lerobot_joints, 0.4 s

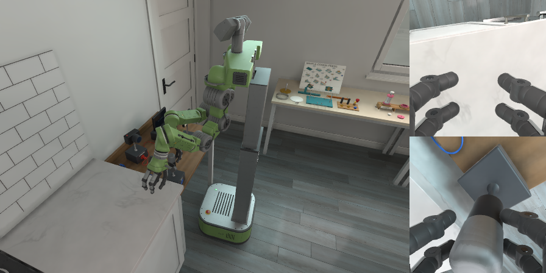R joints -65 24 40 46 150 117 -23, 303 360 194, -3 29 -96, -64 -74 -21, 45, tips 18 -30 146, 18 31 146, -18 31 146, -18 -30 146. L joints 70 -10 73 71 126 140 -47, 246 658 309, 14 40 -91, 19 89 42, 40, tips 18 28 146, 18 -28 146, -18 -28 147, -18 28 147. Torso joints 778. Base. Camera -183 1259 1111, 24 -77 -60, -95 -30 0
{"right_j1.pos": -64.6, "right_j2.pos": 23.7, "right_j3.pos": 39.7, "right_j4.pos": 46.3, "right_j5.pos": 149.5, "right_j6.pos": 116.5, "right_j7.pos": -22.6, "right_grip.pos": 35, "right_thumb_x.pos": 18.4, "right_thumb_y.pos": -29.7, "right_thumb_z.pos": 146.4, "right_index_x.pos": 18.4, "right_index_y.pos": 30.9, "right_index_z.pos": 146.3, "right_middle_x.pos": -18.4, "right_middle_y.pos": 30.9, "right_middle_z.pos": 146.3, "right_ring_x.pos": -18.4, "right_ring_y.pos": -30.2, "right_ring_z.pos": 146.4, "left_j1.pos": 70.2, "left_j2.pos": -10.3, "left_j3.pos": 73.0, "left_j4.pos": 71.3, "left_j5.pos": 126.0, "left_j6.pos": 140.0, "left_j7.pos": -46.9, "left_grip.pos": 32, "left_thumb_x.pos": 18.5, "left_thumb_y.pos": 28.0, "left_thumb_z.pos": 146.3, "left_index_x.pos": 18.4, "left_index_y.pos": -28.2, "left_index_z.pos": 146.4, "left_middle_x.pos": -18.4, "left_middle_y.pos": -27.9, "left_middle_z.pos": 146.7, "left_ring_x.pos": -18.4, "left_ring_y.pos": 28.1, "left_ring_z.pos": 146.8, "t1.pos": 777.6, "forward.pos": 0.0, "left.pos": 0.0, "turn_left.pos": 0.0}

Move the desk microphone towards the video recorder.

{"right_j1.pos": -64.6, "right_j2.pos": 23.7, "right_j3.pos": 39.7, "right_j4.pos": 46.3, "right_j5.pos": 149.5, "right_j6.pos": 116.5, "right_j7.pos": -22.6, "right_grip.pos": 29, "right_thumb_x.pos": 18.4, "right_thumb_y.pos": -21.3, "right_thumb_z.pos": 146.4, "right_index_x.pos": 18.4, "right_index_y.pos": 30.6, "right_index_z.pos": 146.4, "right_middle_x.pos": -18.4, "right_middle_y.pos": 23.8, "right_middle_z.pos": 146.3, "right_ring_x.pos": -18.4, "right_ring_y.pos": -22.0, "right_ring_z.pos": 146.4, "left_j1.pos": 70.2, "left_j2.pos": -10.3, "left_j3.pos": 73.0, "left_j4.pos": 71.3, "left_j5.pos": 126.0, "left_j6.pos": 140.0, "left_j7.pos": -46.9, "left_grip.pos": 32, "left_thumb_x.pos": 18.9, "left_thumb_y.pos": 28.5, "left_thumb_z.pos": 146.6, "left_index_x.pos": 18.4, "left_index_y.pos": -28.2, "left_index_z.pos": 146.4, "left_middle_x.pos": -18.4, "left_middle_y.pos": -28.6, "left_middle_z.pos": 146.7, "left_ring_x.pos": -18.4, "left_ring_y.pos": 28.4, "left_ring_z.pos": 147.0, "t1.pos": 777.6, "forward.pos": -0.1, "left.pos": -0.1, "turn_left.pos": 0.0}
